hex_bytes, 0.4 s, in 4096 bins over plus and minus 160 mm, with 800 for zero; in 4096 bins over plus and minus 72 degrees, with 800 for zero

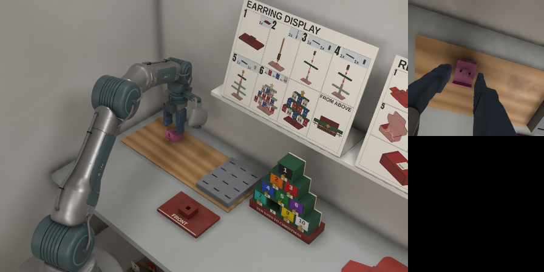R -89 1223 1578, -1 100 0, 71 1 -70, 50. Base. Camera 1277, 0 62 78, 100 0 0

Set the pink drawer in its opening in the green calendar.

7B579573D82578DB3372B800800800
